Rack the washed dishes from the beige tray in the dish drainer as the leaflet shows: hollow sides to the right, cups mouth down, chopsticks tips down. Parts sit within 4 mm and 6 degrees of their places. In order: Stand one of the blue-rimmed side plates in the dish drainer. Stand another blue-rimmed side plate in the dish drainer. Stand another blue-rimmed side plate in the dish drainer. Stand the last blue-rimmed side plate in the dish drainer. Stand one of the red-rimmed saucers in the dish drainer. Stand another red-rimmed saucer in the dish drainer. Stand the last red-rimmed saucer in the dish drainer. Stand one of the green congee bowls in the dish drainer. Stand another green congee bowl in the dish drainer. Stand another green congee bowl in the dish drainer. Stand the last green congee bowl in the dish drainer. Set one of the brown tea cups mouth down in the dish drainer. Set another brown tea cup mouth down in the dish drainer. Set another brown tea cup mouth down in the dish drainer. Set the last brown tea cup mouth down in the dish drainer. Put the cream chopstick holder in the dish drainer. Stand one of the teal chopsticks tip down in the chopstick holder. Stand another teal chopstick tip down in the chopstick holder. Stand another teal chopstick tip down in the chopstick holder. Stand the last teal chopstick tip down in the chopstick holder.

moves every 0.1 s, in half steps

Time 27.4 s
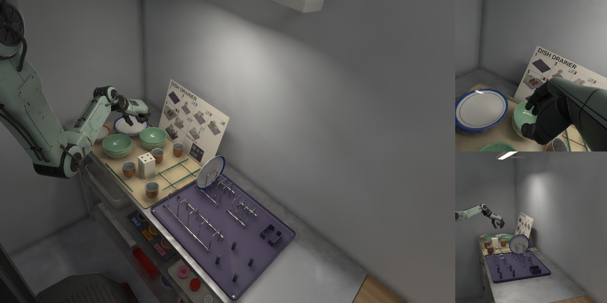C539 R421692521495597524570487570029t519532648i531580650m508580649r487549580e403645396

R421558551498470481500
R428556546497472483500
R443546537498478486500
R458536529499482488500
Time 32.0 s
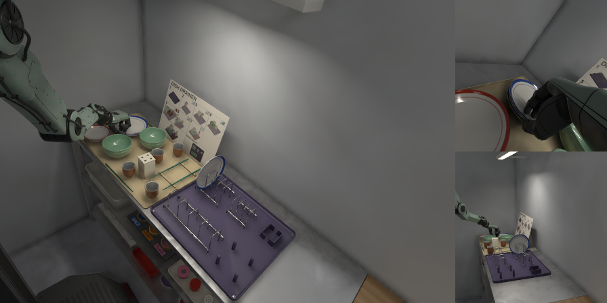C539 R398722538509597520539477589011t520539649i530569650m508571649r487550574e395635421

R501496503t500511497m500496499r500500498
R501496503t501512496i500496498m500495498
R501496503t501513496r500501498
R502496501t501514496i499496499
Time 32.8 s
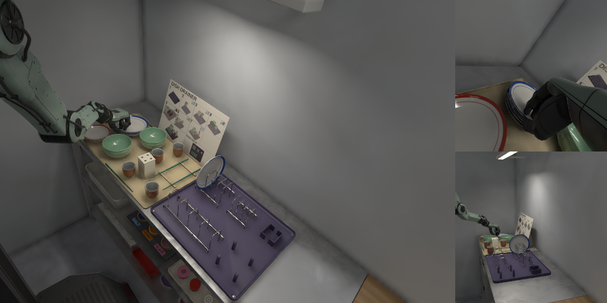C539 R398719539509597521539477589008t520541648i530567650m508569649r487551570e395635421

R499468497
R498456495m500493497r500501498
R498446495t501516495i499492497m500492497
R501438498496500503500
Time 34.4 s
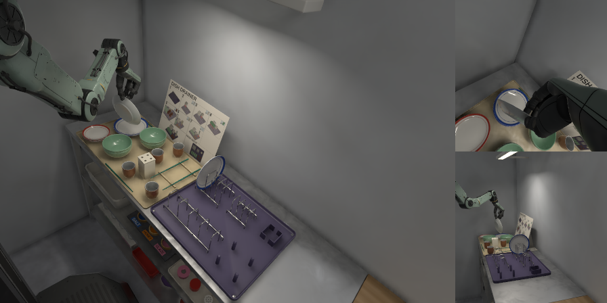C539 R406672536482597482549525583000t519547647i531565649m508567649r487552567e403624437

R531478419505526509500
R535480415504528511500
R540478408503530512500
R545478404503530512500
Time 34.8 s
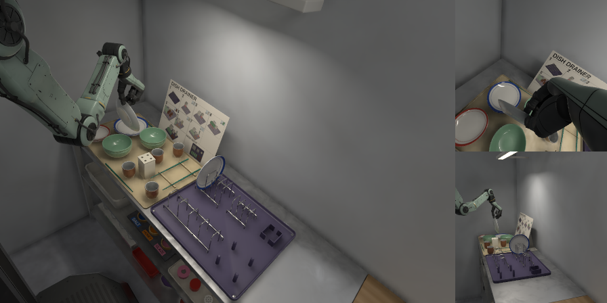C539 R414666517471595491564526572000t519547647i531565649m508566649r487552567e406636420

R547480403506532511500
R549480404506532511500
R551482405503532512500
R553484405503532512500
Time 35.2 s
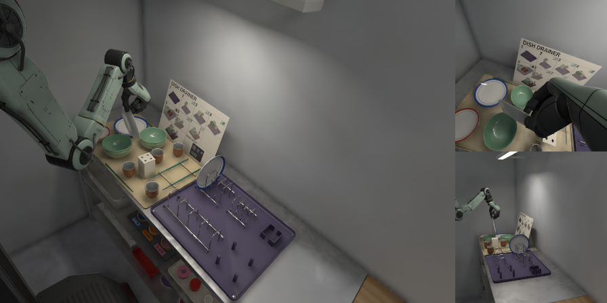C539 R424662497461592504577530556000t519547647i531565649m508566649r487552567e409643403

R555484406505532513500
R556486407506532511500
R558486408504532511500
R560488409505532513500
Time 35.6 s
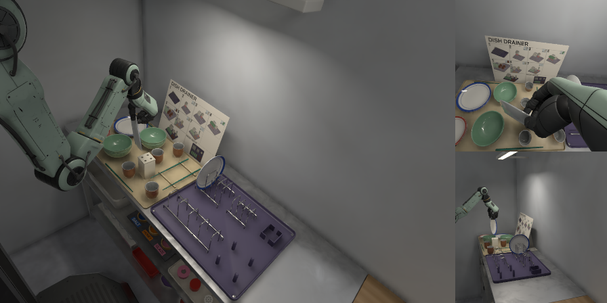C539 R437658477455588519586536538000t519547647i531565649m508566649r487552567e409647388

R564490411506532511500
R565492413506534511500t503511496
R565492413506534511500
R566492414506534511500
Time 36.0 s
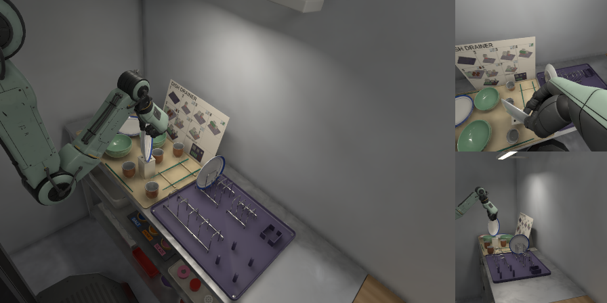C539 R451656459454582534589543518000t519547647i531565649m508565649r487552567e406648377

R570494416506534511500
R571498418506534511500
R573498419505536513500
R576500423505536513500
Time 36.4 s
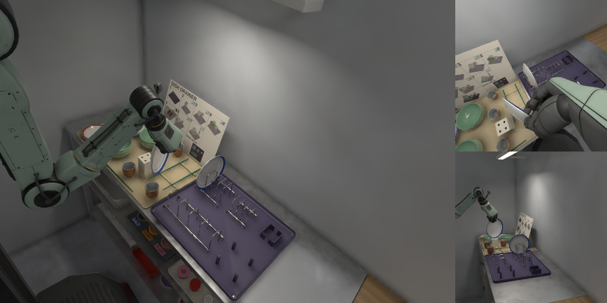C539 R467655442457575550586552497000t519546647i531565649m508565648r487552567e405648373

R578502426506536511500
R578504428506536511500
R575506433506536511500
R569506446505532509500
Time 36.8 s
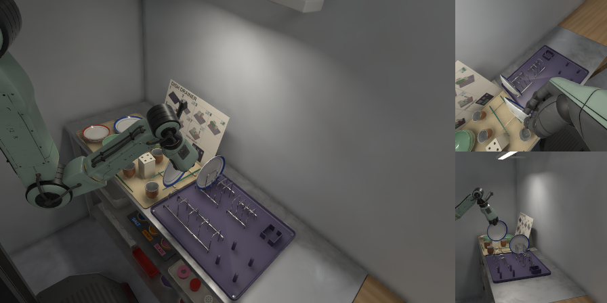C539 R484656427465568564577560479000t520546647i531565649m508565648r487552567e409648373

R559506459503526508500
R557506487502518505500
R562506518501510503500
R567506542500506500500
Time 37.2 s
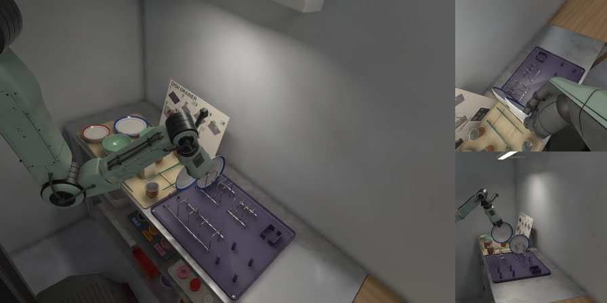C539 R497657427469565569572564472000t520546647i531565649m508565648r487552567e418647375

R566506553
R562504557
R555502557
R549502556
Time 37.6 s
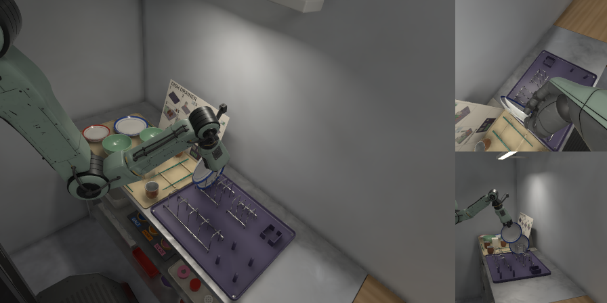C539 R511659440469566569571564471000t520546647i531565649m508565648r487552567e430644381

R546502557
R540500552
R532500539
R519500525
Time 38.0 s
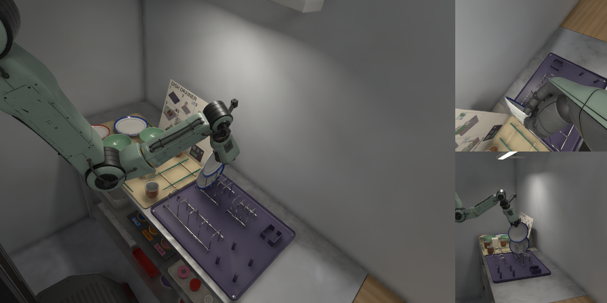C539 R519659450469566569572564471000t520546647i531565649m508565648r487552567e439640386

R507498510
hold
hold
hold
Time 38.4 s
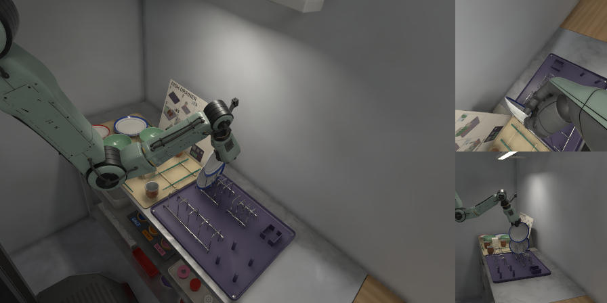C539 R519659451470566569572563471000t520546647i531565649m508565648r487552567e440640387

R498504510497506496500
R494510522494512493500t501513496i498491497m500496499
R491516524494512493500
R492520518496508494500
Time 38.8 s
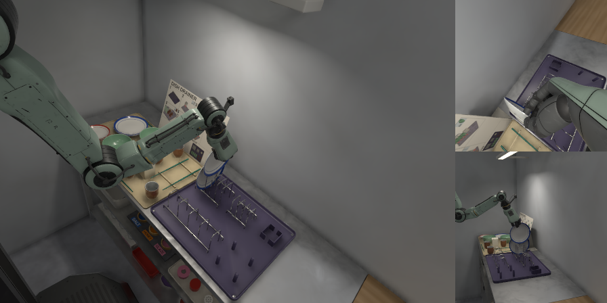C539 R518662455478570568572559463000t519546648i531565650m508565649r487552567e437641388

R498528508497506496500
R503540499
R504546495
R505550494
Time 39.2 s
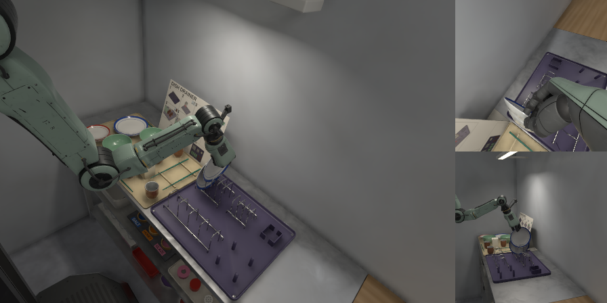C539 R519672455479570568572558461000t519546648i531565650m508565649r487552567e434642388

R503552495
R499552497
R500546500
R500540500
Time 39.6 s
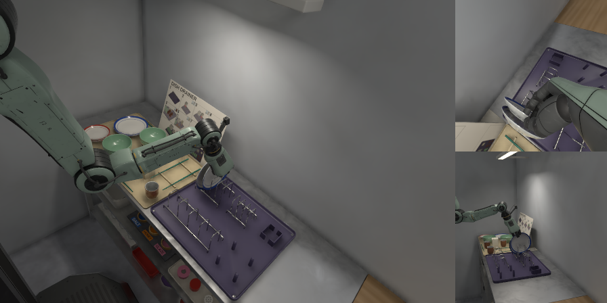C539 R519683455479570568572558462000t519546648i531565650m508565649r487552567e431643386

R501532498
R499522497
R498512499
hold
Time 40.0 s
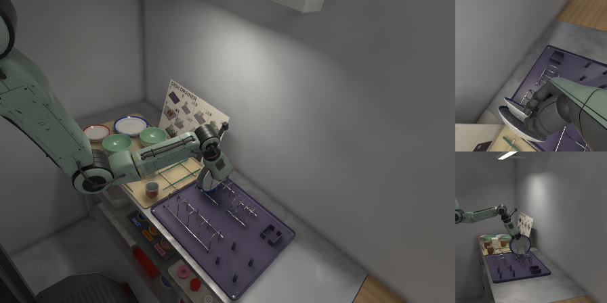C539 R519687454480570568572558462000t519546648i530564650m508564649r487552567e430643386

hold
hold
R502500501
hold
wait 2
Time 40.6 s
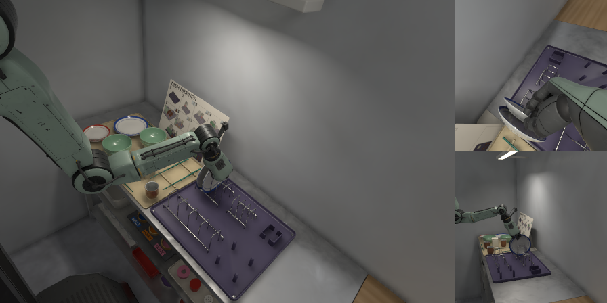C539 R519687454480570568572558461000t519546648i531564649m508564648r487552567e430643386

R499502502t502511496i499493497m500497498
Rt501505499i499497499m500499499
R501502503t500499500i500501500m500501500
hold
Ri500501500
Rt500500499i500501500m500501500
